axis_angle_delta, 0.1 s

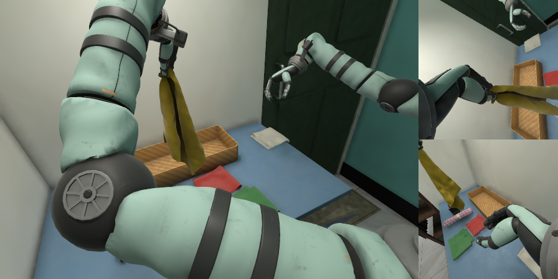R 620 -39 1066, -60 52 -60, 76 60 -25, 29, tips 13 19 104, 18 60 106, 4 61 105. L 588 315 1229, 31 14 -94, -72 68 -14, 0, tips 12 -31 105, 17 -40 105, 3 -39 106. Base. Camera 88 427 1370, 77 -31 -56, -42 -91 -8

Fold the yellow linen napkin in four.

right position: 0.0 0.0 0.0; gripper: 3.1; thumb: 0.0 -0.2 0.0; index: 0.0 0.1 0.0; middle: 0.0 0.0 0.0
left position: -0.4 -1.9 -0.2; rotation: -0.02 0.02 -1.00 3.5; thumb: 0.4 -2.5 -1.1; index: -0.1 1.6 -0.8; middle: 0.1 0.9 -0.5
base: 0.0 0.0 0.0
